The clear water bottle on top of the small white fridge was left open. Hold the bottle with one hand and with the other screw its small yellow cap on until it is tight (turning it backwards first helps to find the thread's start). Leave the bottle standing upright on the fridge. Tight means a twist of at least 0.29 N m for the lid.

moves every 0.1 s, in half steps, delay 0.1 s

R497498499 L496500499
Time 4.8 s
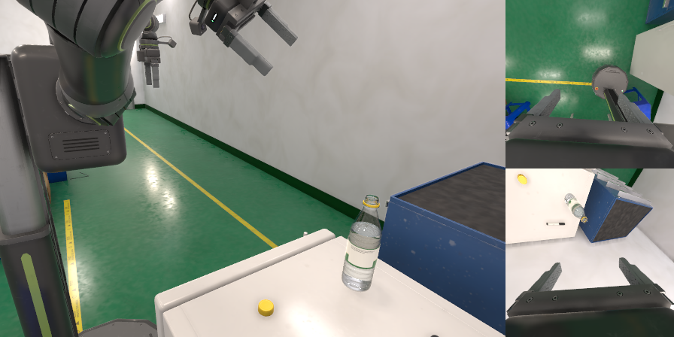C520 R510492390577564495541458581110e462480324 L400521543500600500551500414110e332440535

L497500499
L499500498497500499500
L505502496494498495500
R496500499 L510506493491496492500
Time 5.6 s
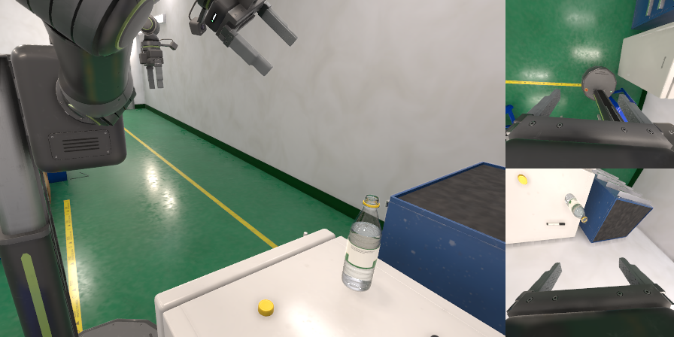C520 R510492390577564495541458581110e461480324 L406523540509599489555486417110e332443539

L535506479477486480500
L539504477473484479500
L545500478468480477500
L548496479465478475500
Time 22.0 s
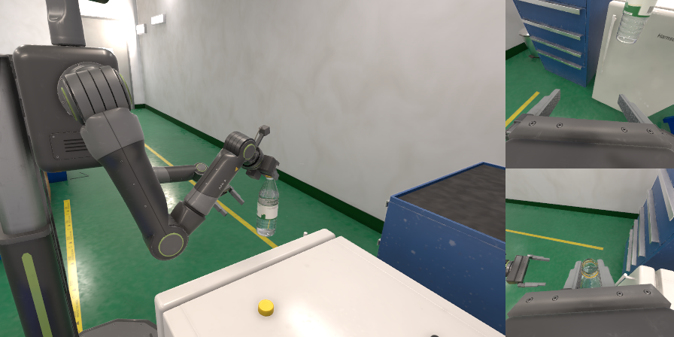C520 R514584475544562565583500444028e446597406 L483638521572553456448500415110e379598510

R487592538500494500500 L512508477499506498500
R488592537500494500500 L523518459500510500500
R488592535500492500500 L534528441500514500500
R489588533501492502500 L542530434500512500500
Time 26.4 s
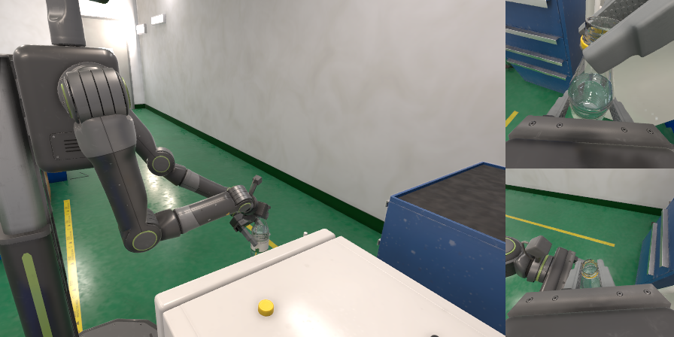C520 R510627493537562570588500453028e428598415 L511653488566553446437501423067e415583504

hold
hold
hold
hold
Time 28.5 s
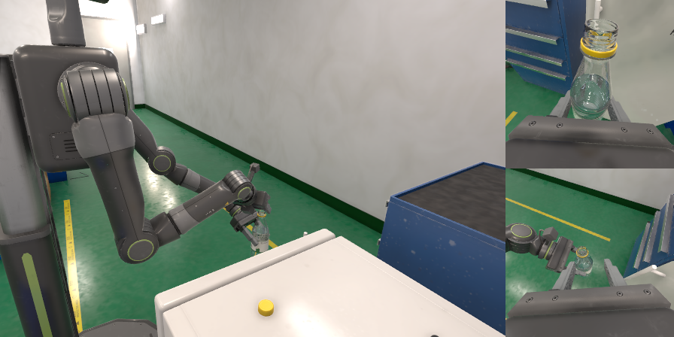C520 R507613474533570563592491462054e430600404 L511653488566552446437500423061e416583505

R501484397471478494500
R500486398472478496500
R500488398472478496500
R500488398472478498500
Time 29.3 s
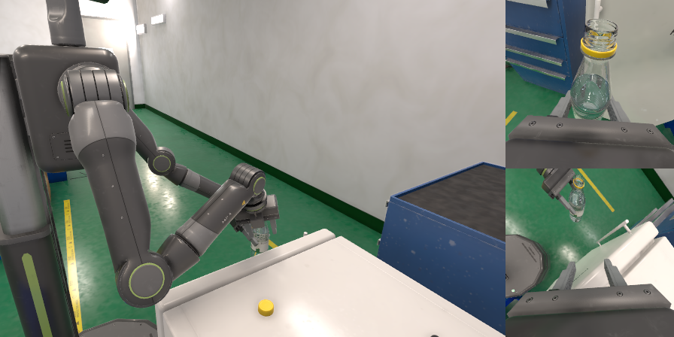C520 R508608429520590538597477502054e450588360 L511653488566553446437500423060e415583505

R500498398474476504500
R500498398476476503500
R500498398476474503500
R498498398476472505500
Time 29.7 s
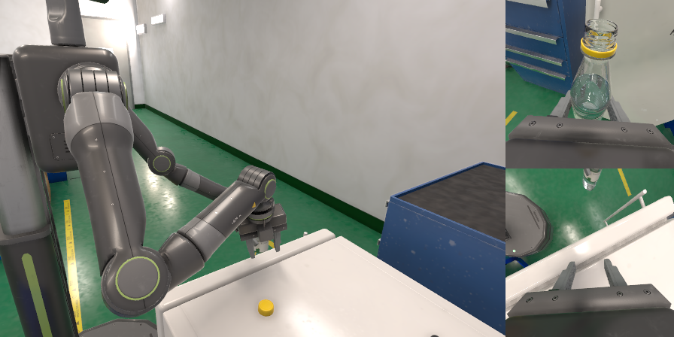C520 R509608406512596524595482525054e455572339 L511653488566553446437500423060e415583505

R498498398477474507500
R499500402479474507500
R499500408481476506500
R499500423483480505500
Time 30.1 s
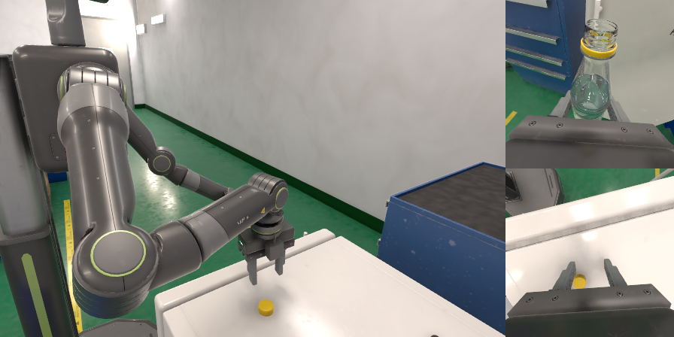C520 R509608384504600509588492546054e456554325 L511653488566553446437500423060e415583505

R499498448489486505500
R498498473494492502500
R497498490
hold
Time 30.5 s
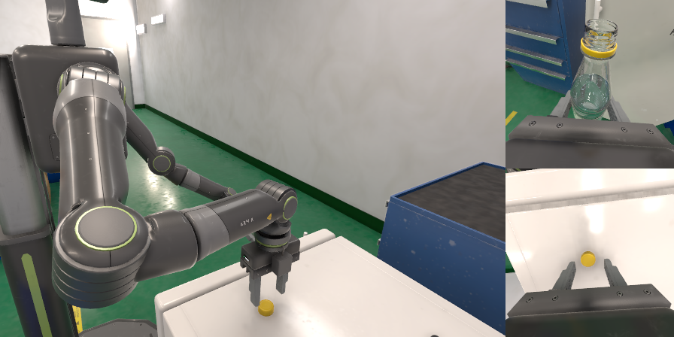C520 R509608371500600500583500556054e456546321 L511653488566553446437500423060e415583505

hold
R496502499
R496508499501500502500
R495516497
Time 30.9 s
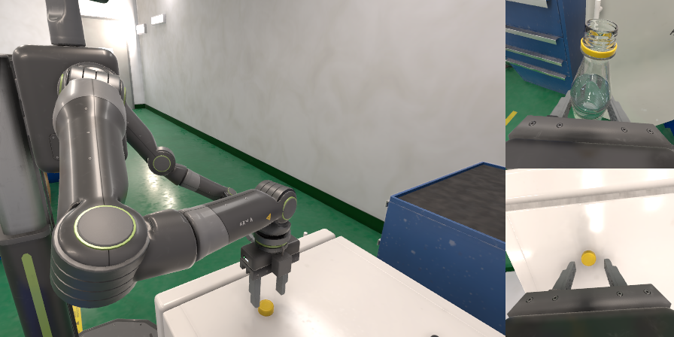C520 R509609371500600500583500556054e456546321 L511653488566553446437500423060e415583505

R495522497500500500493
R494528495
R494526495
R495518497
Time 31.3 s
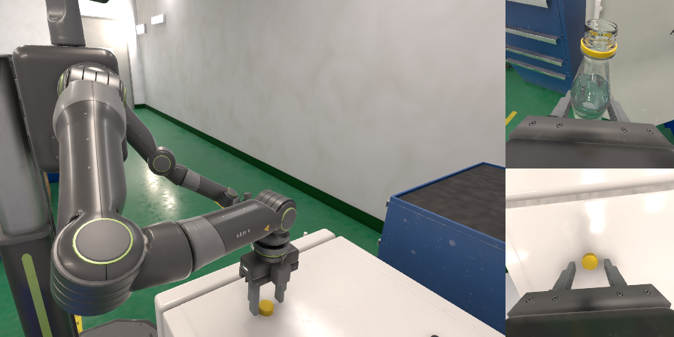C520 R509614370499600500583500556054e454551322 L511653488566553446437500423060e415583505

R496510499
R496504499
hold
R496502499500500500493
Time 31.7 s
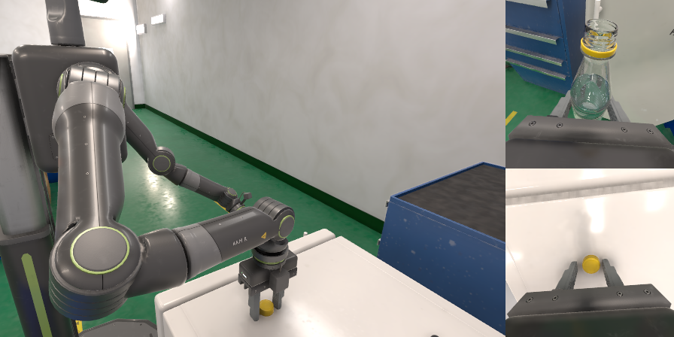C520 R508616370500600500583500556047e452553323 L511653488566553446437500423060e415583505

hold
R497502499500502500493
hold
R498504501500500500493
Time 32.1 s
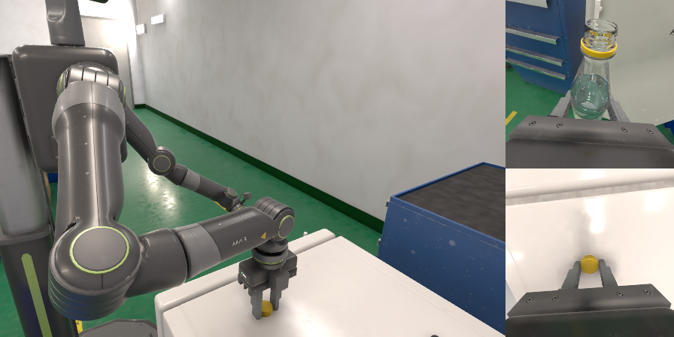C520 R508616370500600500583500556033e452553323 L511653488566553446437500423060e416583505

hold
hold
L498496501
hold
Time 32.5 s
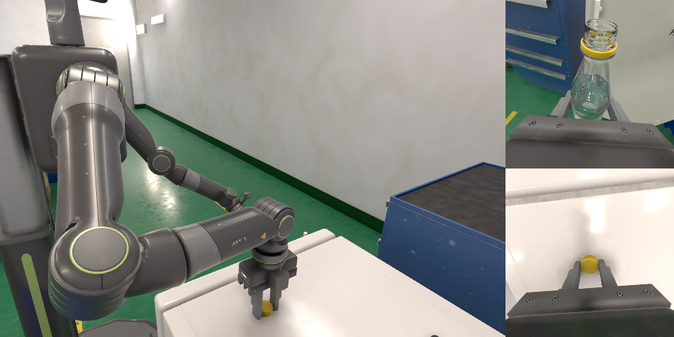C520 R508616370500600500583500556032e452554323 L511653488566553446437500423060e416583505

hold
R498490501
R497474505499500498500
R497458532502494493500
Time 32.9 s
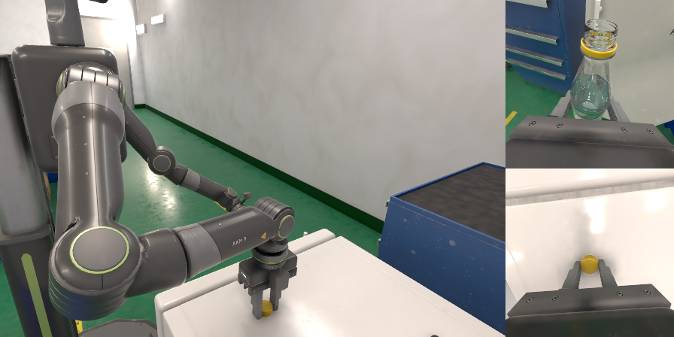C520 R508616370500600500583500556032e453553323 L511653488566553446437500423060e416583505

R497452564507488487500
R499464590509484482500
R502480606511482480500
R502492615512480479500
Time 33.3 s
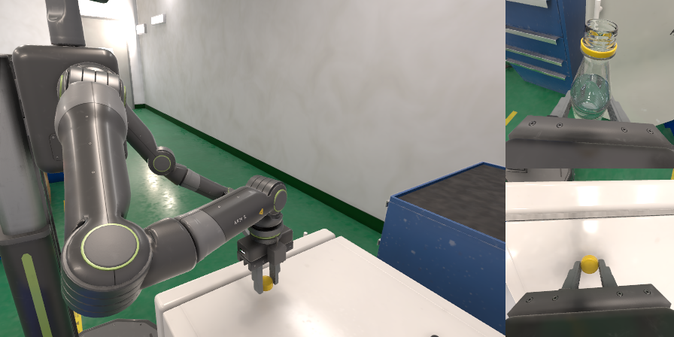C520 R509608382508600504578491562032e455555326 L511653488566553446437500423060e416583505

R502496615514478479500
R500496615517478480500
R498496616517480482500
R498498614516480483500
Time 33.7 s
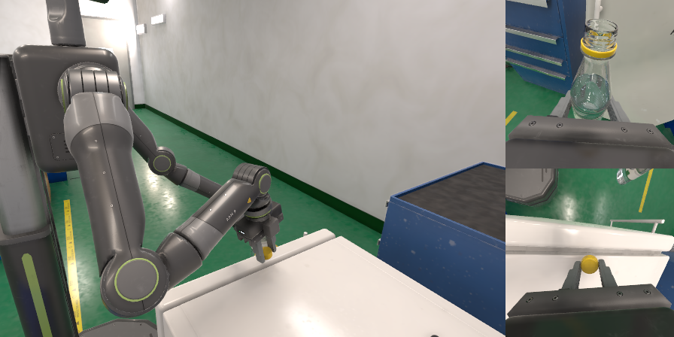C520 R510607408521596517564473572032e454578345 L511653488566553446437500423060e416583505

R498498616512480484500
R498498614508480487500
R497500612505480490500
R495502611500482492500
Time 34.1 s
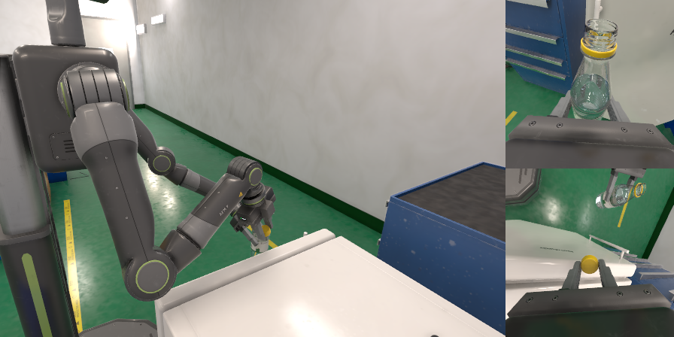C520 R510607433528591530549459577032e448594373 L511653488566553446437500423060e416583505

R495502611494482494500
R496504608486482496500
R496508602479484500500
R493508592475486506500
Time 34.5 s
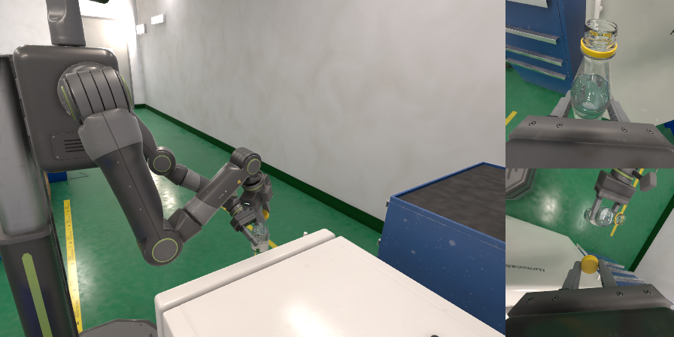C520 R510608457528591530536461585032e443597406 L511653488566553446437500423060e416583505

R492508582472486511500
R492508574472486517500
R491510572473486521500
R490514570478486524500
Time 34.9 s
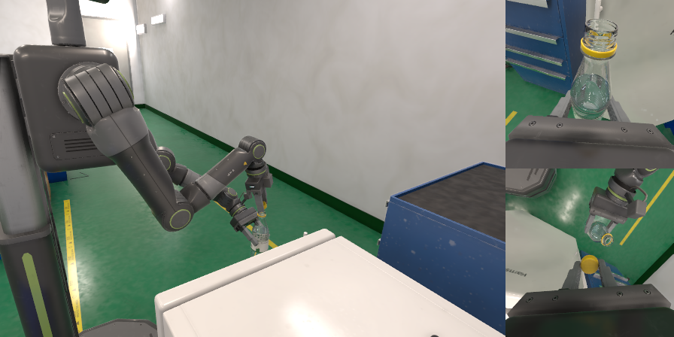C520 R508610476517598513528483595032e446590431 L511653488566553446437500423060e416583505

R490518564484488522500
R492522540492492515500
R495522516498496507500
R497514503
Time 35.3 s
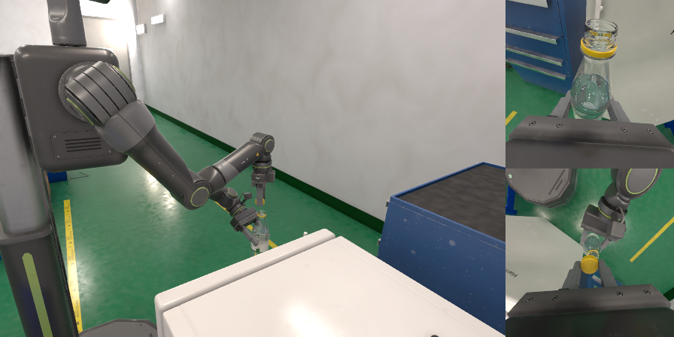C520 R507615490501600500520500598032e455581441 L511653489566552446437500423060e415583504

R497506499
hold
hold
hold
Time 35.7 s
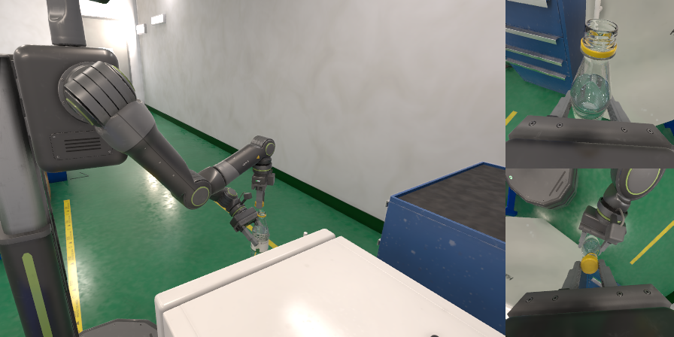C520 R507617490500600500520500598032e455581441 L511653488566552446437500423060e415583504

hold
hold
R499498496
hold
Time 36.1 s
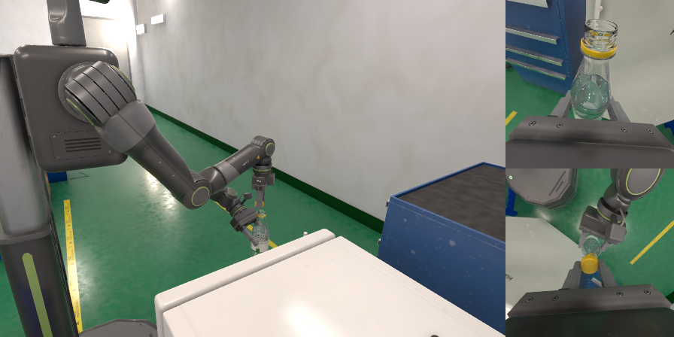C520 R507617490500600500520500598032e455581441 L511653488566552446437500423060e415583504

hold
hold
hold
hold
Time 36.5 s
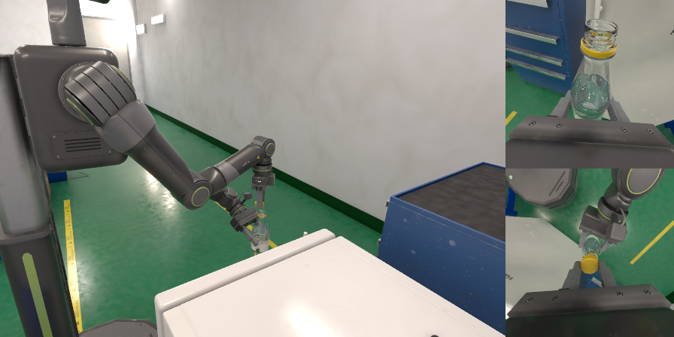C520 R507617490500600500520500598032e455581441 L511653488566552446437500423060e415583504

hold
R506506500500496500500
R513512500500492500500
R511516501500486500500
R504518501500480500500
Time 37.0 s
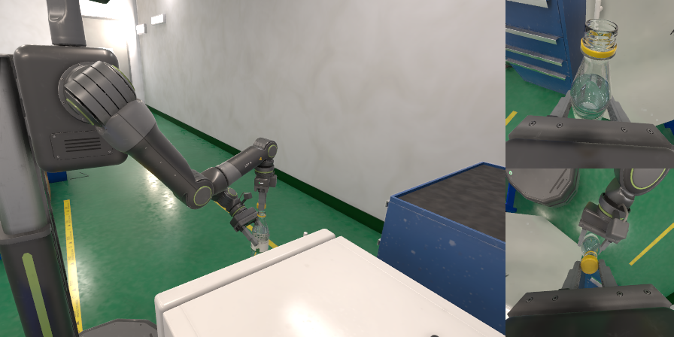C520 R509619490500600500515500599032e457580441 L511653488566552446437500423060e415583504

R502514499500476500500
R499508498500474500500
R497506499500478500500
R497508499500484500500
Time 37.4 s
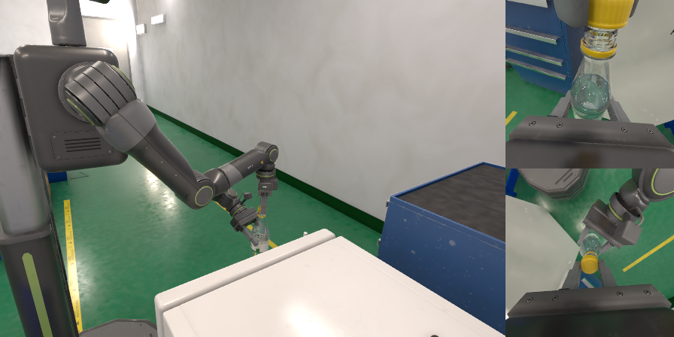C520 R510622490500600500497500600032e458580440 L511653488566552446437500423060e415583504

R497506499
R497506499
R497508497
R497508497
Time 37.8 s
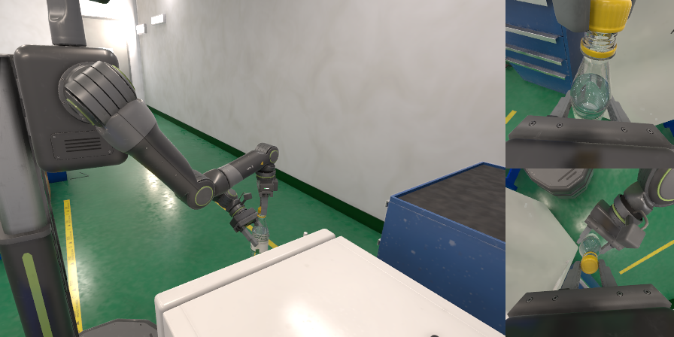C520 R510623491499600500492500600032e458580440 L511654488565553446437499423060e416583505

R497508497499500498500
hold
hold
R497502497
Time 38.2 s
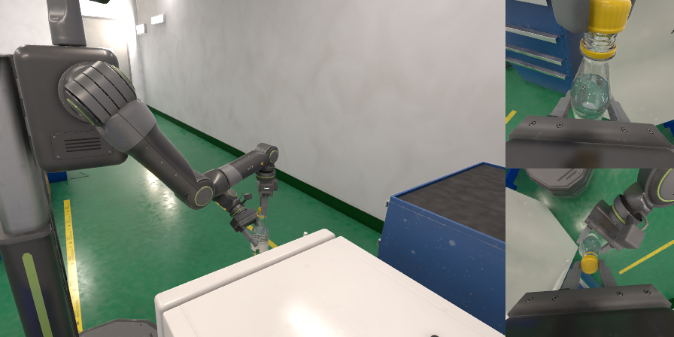C520 R510623491500600500491500600032e458580440 L511654488566553446437499423060e416583505

R497498497
R494496495
R492496496
R494498495
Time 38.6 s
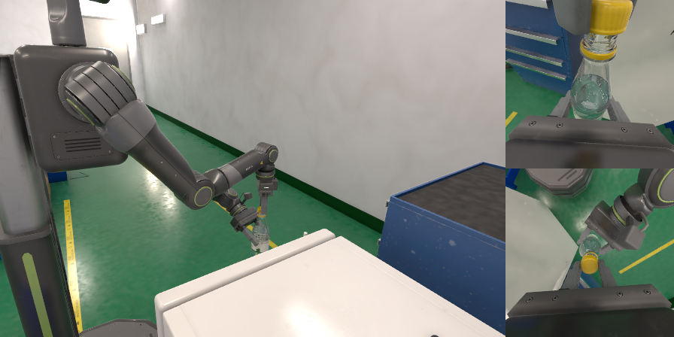C520 R510623490500600500492500600032e457580440 L512653488566552446437500423060e416583504

R499498496
R501498497
R502498499
R501498502
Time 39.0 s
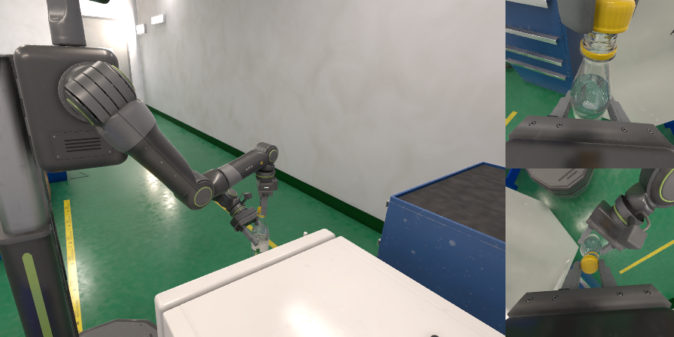C520 R510623490500600500492500600032e457580440 L512653488566552446437500423060e415583504

hold
R497496503
hold
R494498502
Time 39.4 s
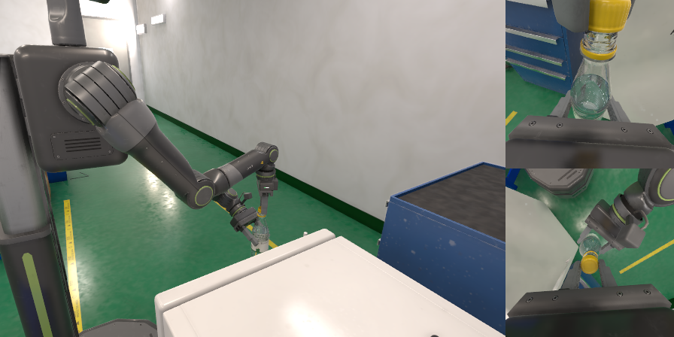C520 R510623491500600500492500600032e458580440 L511653488566552446437500423060e415583504

R493498498
hold
R496498495 L496494499
R497502497
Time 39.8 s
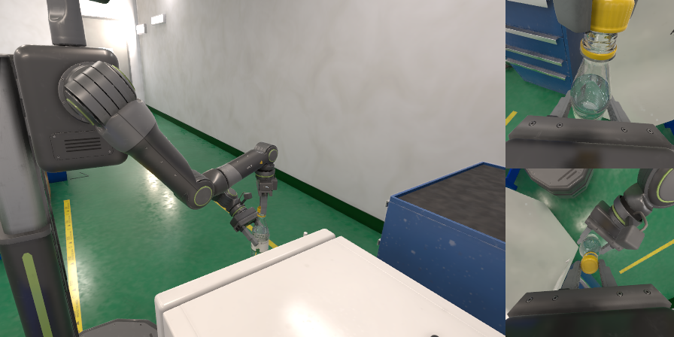C520 R509622491500600500492500600032e457580440 L511653488566552446437500423060e415583504

R499506498
R500508500
R499508498
hold
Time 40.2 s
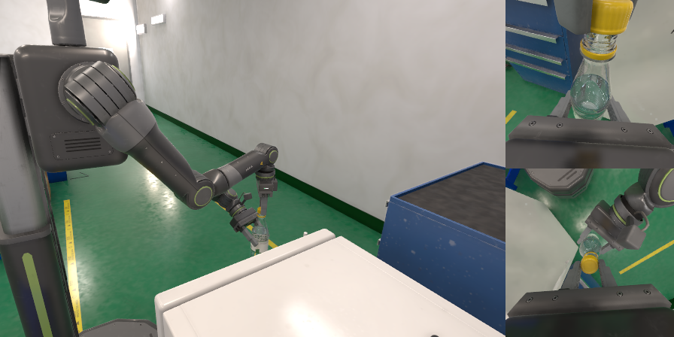C520 R510623491500600500492500600032e457580440 L511654489565553446437499423060e416583505

hold
R499506496499520498500
R499506496500542500500
R499508496500566500500
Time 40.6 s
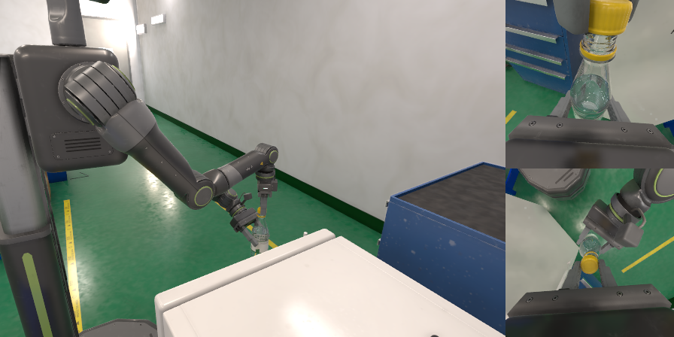C520 R509623491499600500502500600032e457580440 L511653488565553446437499423060e416582505

R499506498499586498500
R497506499499598498500 L496490499501500497500
R497504499499606498500
R497504499499610498500 L496494499501500497505
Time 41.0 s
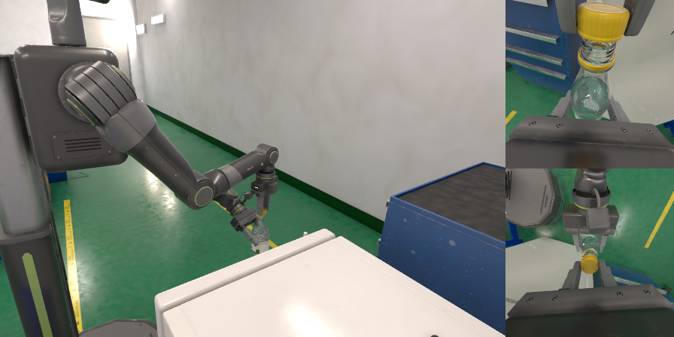C520 R509624490499600500562501579032e458580440 L512653488566553446437499423059e416583505

R498504501501610497500 L496494499
R498504501502610499500
R498502501502612499500
R498502501500612500500
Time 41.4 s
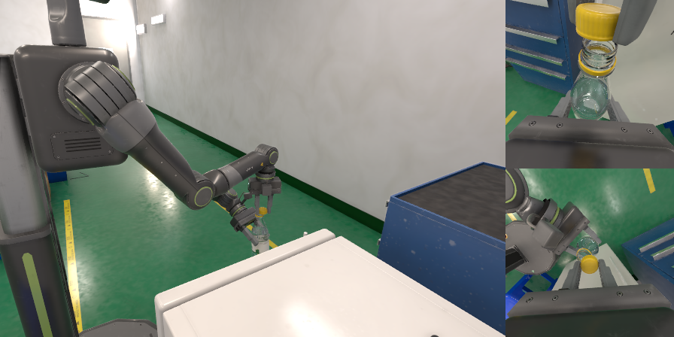C520 R510624490499600500600501508032e457580440 L511653489566552446437499422059e416583505

R498504501502610499500
R498504501501610497500
R498504501501610497500
R497504503502610499500
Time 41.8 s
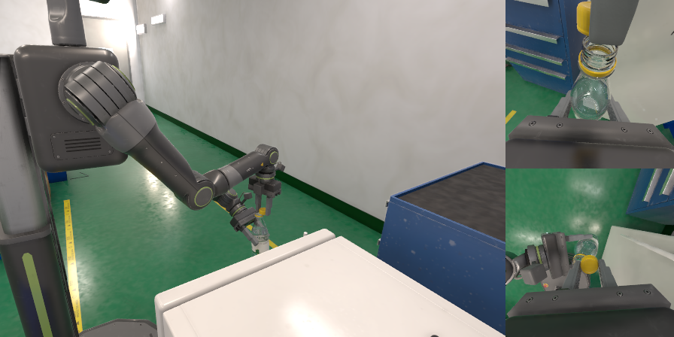C520 R510624490500600500573500432032e457580440 L511653489566552446437499422059e416583505

R496504501502610499500
R498504501502612499500
R498504501502610499500
R498504501501610497500
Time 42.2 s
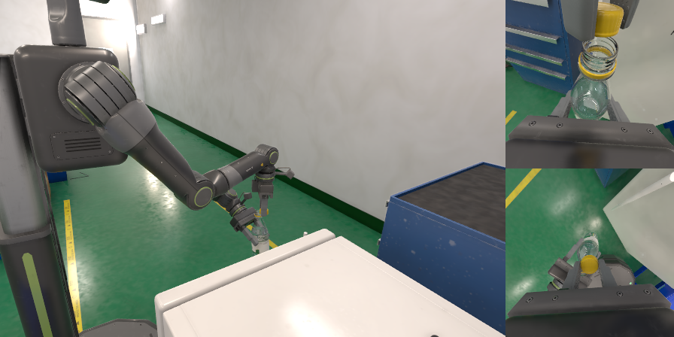C520 R510624490499600500499500400032e457580440 L511653489566552446437499422059e416583505

R496504501501612497500
R496504501502610499500
R496504501502608499500
R498504501502598499500
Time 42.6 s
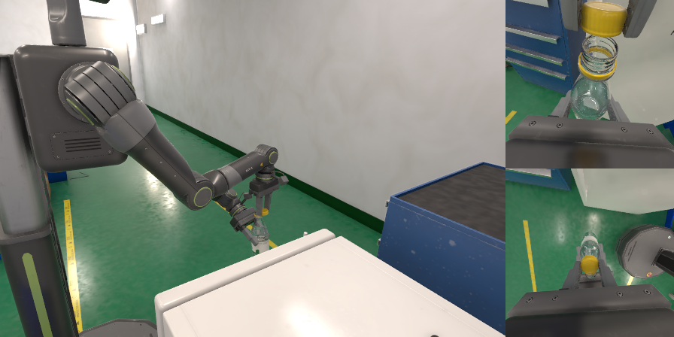C520 R510624490500600500426500433032e457581440 L511653489566552446437499422059e416583505

R498504501500584500500
R500504500499566498500
R500504500499552498500
R499504498501540497500 L495492497
